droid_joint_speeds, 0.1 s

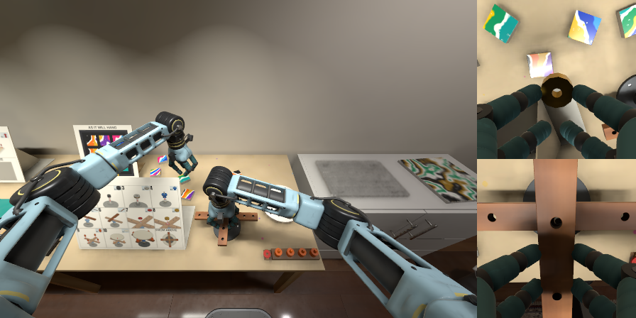R joints 56 5 -75 89 -125 99 -13, 403 53 142, 0 0 -100, -1 -100 0, 23, tips 19 -20 130, 19 20 130, -19 20 130, -19 -19 130. L joints 76 31 -74 64 -105 92 -79, 592 224 207, 0 1 -100, -34 -94 -1, 25, tips 18 21 131, 19 -20 131, -19 -12 128, -19 11 128. Torso joints 792. Base. Head 0 43. Camera 138 1 697, 73 0 -68, 0 -100 0

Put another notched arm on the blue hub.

[-0.01, 0.02, 0.00, 0.04, 0.00, 0.01, 0.01, 0.92, 0.000, 0.000, 0.000, 0.000, 0.000, 0.000, 0.000, 0.000, 0.000, 0.000, 0.000, 0.000, 0.00, 0.00, 0.00, 0.00, 0.00, 0.00, 0.00, 0.91, 0.000, 0.000, 0.000, 0.000, 0.000, 0.000, 0.000, 0.000, 0.000, 0.000, 0.000, 0.000, 0.000, 0.000, 0.000, 0.00, 0.00, 0.00]
